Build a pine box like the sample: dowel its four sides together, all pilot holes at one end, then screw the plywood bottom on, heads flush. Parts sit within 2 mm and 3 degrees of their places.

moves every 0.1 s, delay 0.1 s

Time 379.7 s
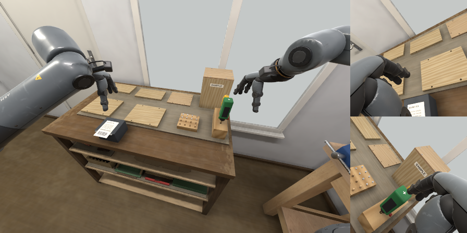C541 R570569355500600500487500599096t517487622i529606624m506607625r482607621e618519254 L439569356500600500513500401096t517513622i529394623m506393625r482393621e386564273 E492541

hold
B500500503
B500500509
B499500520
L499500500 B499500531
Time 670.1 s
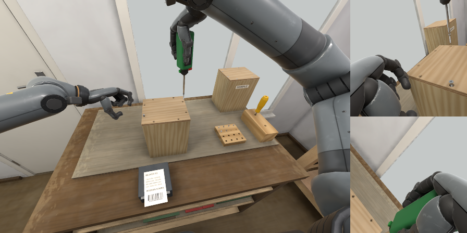C543 R507537362506600504459499591035t515522623i526573625m506575624r485574621e588537311 L454582348546589504460525412020t517479608i526428609m506456575r487460567e376542247 E492543

R501499499
R501501500500500501500
R500502500
R500502500
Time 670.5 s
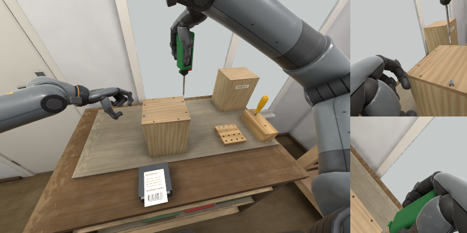C543 R508537363505600504459498591035t515522623i526573625m506575624r485574621e588537311 L454582348546589504460525412020t517479608i526428609m506456575r487460567e376542247 E492543

R500503499
R500506499
R500507499
R500507500
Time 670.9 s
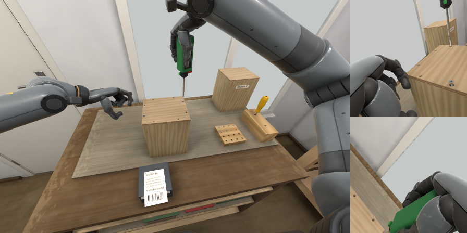C543 R508540362505600504459498591035t515522623i526573625m506575624r485574621e589538311 L454582348546589504460525412020t517479608i526428609m506456575r487460567e376542247 E492543

R500506500
R500503499
hold
hold
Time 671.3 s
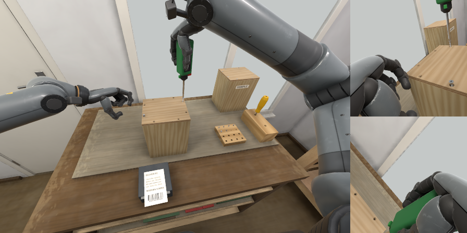C543 R507542362505600504459498591035t515522623i526573625m506575624r485574621e590540311 L454582348546589504460525412020t517479608i526428609m506456575r487460567e376542247 E492543

Rt508546479
hold
R500500500
hold
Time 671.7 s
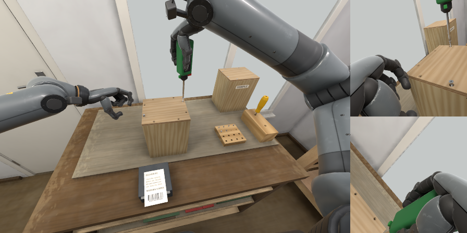C543 R507542362505600504459498591035t516522623i526573625m506575624r485574621e590540311 L454582348546589504460525412020t517479608i526428609m506456575r487460567e376542247 E492543

R500501499
R500503499
R500506500
R500508500
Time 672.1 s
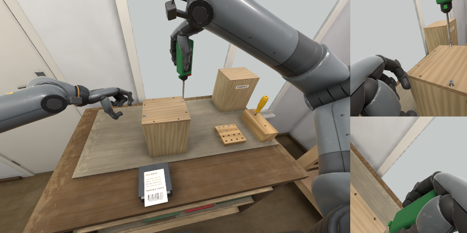C543 R507542362505600505459498591035t516522623i526573625m506575624r485574621e590540311 L454582348546589504460525412020t517479608i526428609m506456575r487460567e376542247 E492543

R500509501
R500510502
R501512502
R501513501
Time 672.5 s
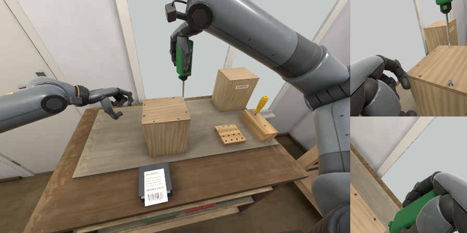C543 R507542363505600506459497591035t515522623i526573625m506575624r485574621e590540312 L454582348546589504460525412020t517479608i526428609m506456575r487460567e376542248 E492543

R501514502
R501515503
R501515503
hold
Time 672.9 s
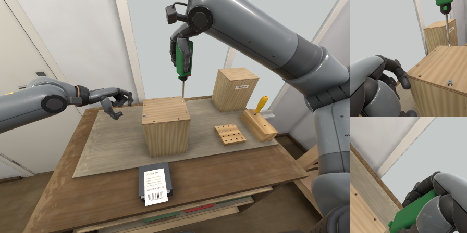C543 R507543363504600506458496591035t515522623i526573625m506575624r485574621e591541312 L454582348546589504460525412020t517479608i526428609m506456575r487460567e376542248 E492543

hold
hold
hold
hold
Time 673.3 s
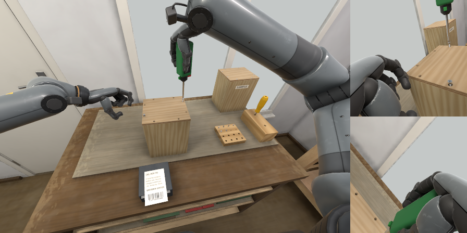C543 R507543363505600506458496591035t515522623i526573625m506575624r485574621e591541312 L454582348546589504460525412020t517479608i526428609m506456575r487460567e376542248 E492543

hold
hold
hold
hold
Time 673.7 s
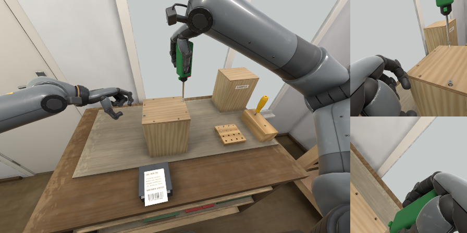C543 R507543363505600506458496591035t515522623i526573625m506575624r485574621e591541312 L454582348546589504460525412020t517479608i526428609m506456575r487460567e376542248 E492543

hold
hold
hold
hold
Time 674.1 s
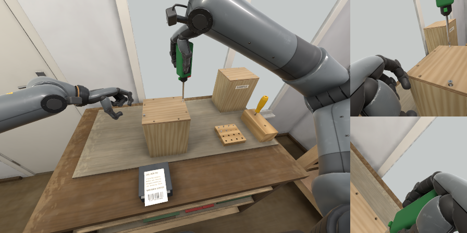C543 R507544363505600506458497591035t515522623i526573625m506575624r485574621e591541311 L454582348546589504460525412020t517479608i526428609m506456575r487460567e376542248 E492543

R501513502
R501515502
R501515502
R501516503
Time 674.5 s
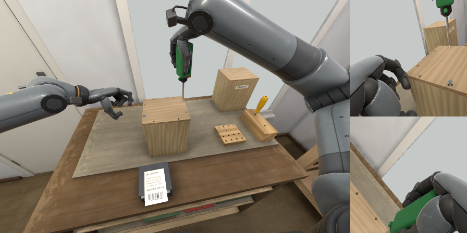C543 R507544363504600506458496591035t514522623i526572625m506575624r485574621e591541312 L454582348546589504460525412020t517479608i526428609m506456575r487460567e376542248 E492543

hold
hold
R501515503497501500500
R501515503
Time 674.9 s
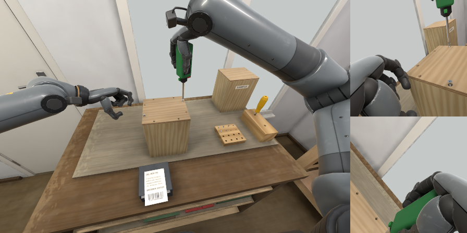C543 R507544363505600507458496591035t514522623i526572624m506575624r485574621e591542312 L454582348546589504460525412020t517479608i526428609m506456575r487460567e376542248 E492543

R502515503
R502515503
R501515503
R501515503
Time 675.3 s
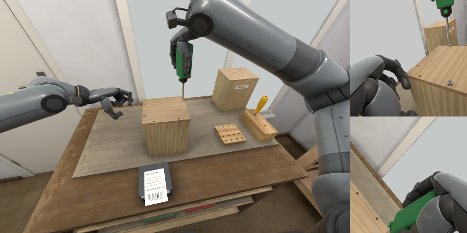C543 R507545363504600506458496591035t513522623i526572624m506575624r485575621e591542312 L454582348546589504460525412020t517479608i526428609m506456575r487460567e376542248 E492543

R501515503
R501515503
R501515503
hold
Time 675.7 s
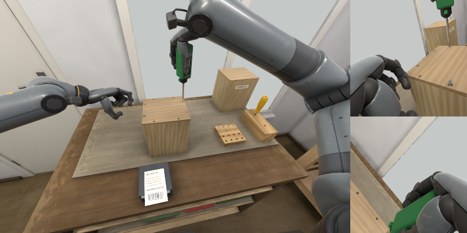C543 R507545363504600506458496590035t513522623i526572624m506575624r485575621e591542312 L454582348546589504460525412020t517479608i526428609m506456575r487460567e376542248 E492543

R502515503
R502515503
R501516503
hold
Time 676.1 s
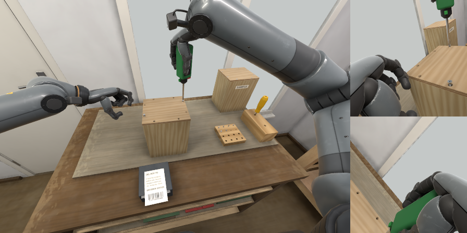C543 R507545363504600506458496590035t513522623i526572624m506575624r485575621e592542312 L454582348546589504460525412020t517479608i526428609m506456575r487460567e376542248 E492543

hold
hold
R502516503
hold
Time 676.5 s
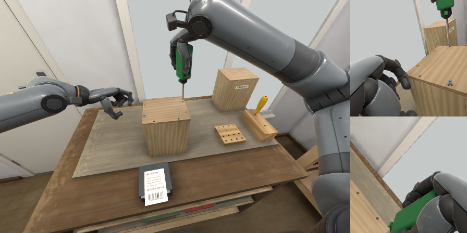C543 R507545363504600506457496590035t513522623i526572624m506575624r485575621e592542312 L454582348546589504460525412020t517479608i526428609m506456575r487460567e376542248 E492543

hold
R501516503
hold
R501516503
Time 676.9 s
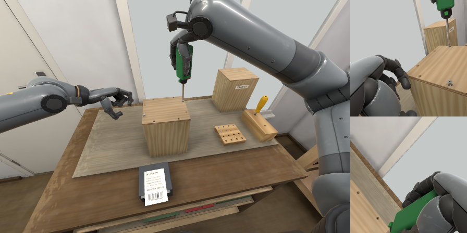C543 R507546363504600506457496590035t513522623i526572624m506575624r485575621e592542311 L454582348546589504460525412020t517479608i526428609m506456575r487460567e376542248 E492543

hold
R502516503
hold
R502516503
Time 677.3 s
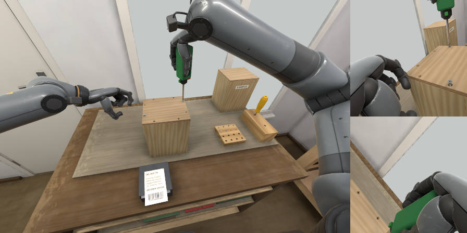C543 R507546363504600507457496590035t512522623i526572624m506575624r485575621e592542311 L454582348546589504460525412020t517479608i526428609m506456575r487460567e376542248 E492543

R501517504
hold
hold
R502517503
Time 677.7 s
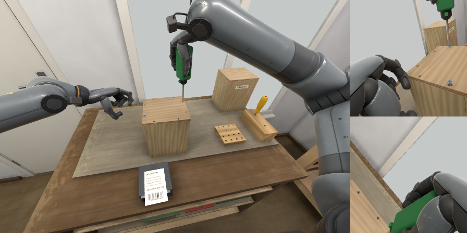C543 R507546363504600507457496590035t512521623i526571624m506575624r485575621e592543312 L454582348546589504460525412020t517479608i526428609m506456575r487460567e376542248 E492543

hold
hold
hold
hold
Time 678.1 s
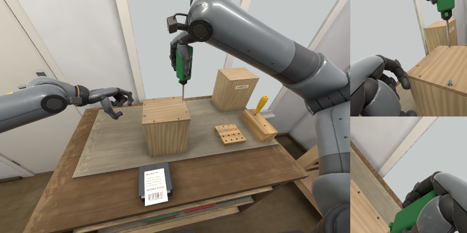C543 R507546363504600507457496590035t512521623i526571624m506575624r485575621e592543311 L454582348546589504460525412020t517479608i526428609m506456575r487460567e376542248 E492543

hold
hold
hold
hold
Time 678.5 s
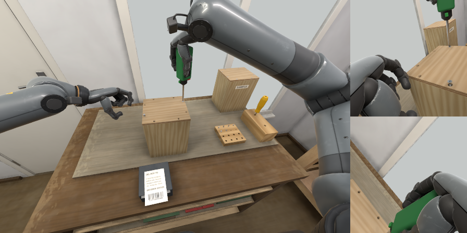C543 R507547363504600507457496590035t512521623i526571624m506575624r485575621e592543311 L454582348546589504460525412020t517479608i526428609m506456575r487460567e376542248 E492543

hold
hold
hold
hold
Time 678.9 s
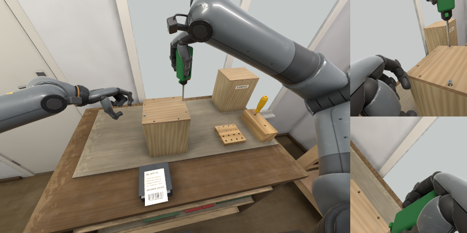C543 R507547363504600507457496590035t511521623i526571624m506575624r485575621e592543311 L454582348546589504460525412020t517479608i526428609m506456575r487460567e376542248 E492543

hold
R501507502e501497499
R500498501
R500489501
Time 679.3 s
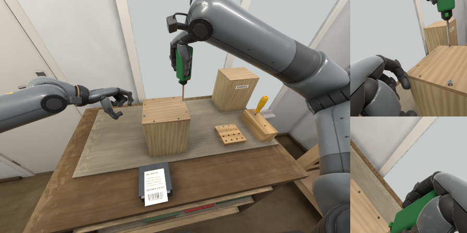C543 R507546362504600506457497590035t512521623i526572624m506575624r485575621e592542311 L454582348546589504460525412020t517479608i526428609m506456575r487460567e376542248 E492543

R501481499
R504481497t508547479
R510489498
R521505501
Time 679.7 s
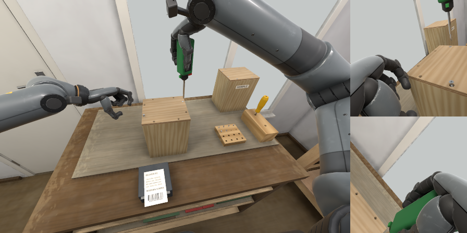C543 R508541362504600504458498591036t514521623i526572625m506574624r485574621e591539311 L454582348546589504460525412020t517479608i526428609m506456575r487460567e376542247 E492543

R532520503
R539529503t507547479
R541531501
R541532500
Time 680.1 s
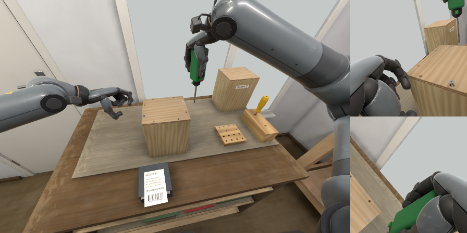C543 R522550363504600504459498591035t514521623i526572625m506574624r485574621e601543304 L454582348546589504460525412020t517479608i526428609m506456575r487460567e376542247 E492543

R540531501
R541532502e529500462
R541532502e526495460
R541531502t506547479e521491461
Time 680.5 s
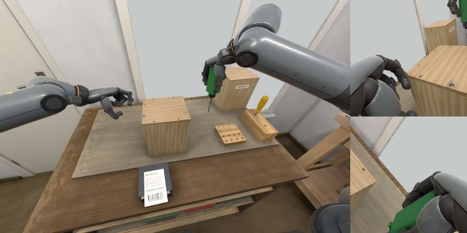C543 R540564364504600504459498591035t513521623i526572625m506574624r485574621e615546289 L454582348546589504460525412020t517479608i526428609m506456575r487460567e376542247 E492543

R541531502
R541531502
R540531502
R537530501
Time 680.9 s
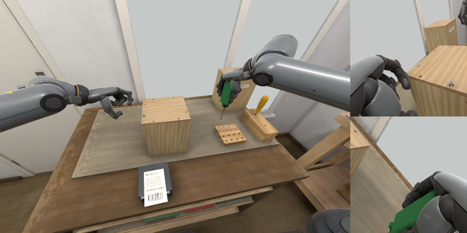C543 R557578365505600504458498591035t512521623i526571625m506574624r485575621e622541273 L454582348546589504460525412020t517479608i526428609m506456575r487460567e376542247 E492543

R532529501
R520526500
R509521500
R502510500
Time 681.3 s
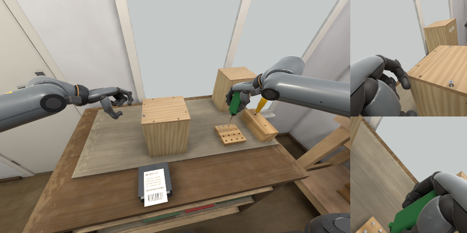C543 R569590365505600504458498591035t512521623i526571625m506574624r485575621e623535264 L454582348546589504460525412020t517479608i526428609m506456575r487460567e376542247 E492543

R500503500
hold
hold
R499501499500500501500
R499503499499500502500
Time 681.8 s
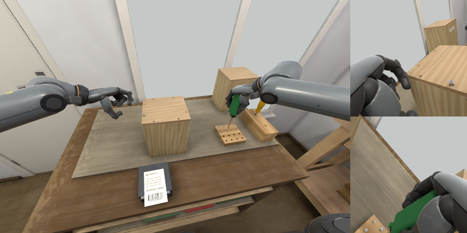C543 R569592365505600504458498591035t512521623i526571625m506575624r485575621e623535264 L454582348546589504460525412020t517479608i526428609m506456575r487460567e376542247 E492543

R500504499
R500503500
R500504499
R500505499
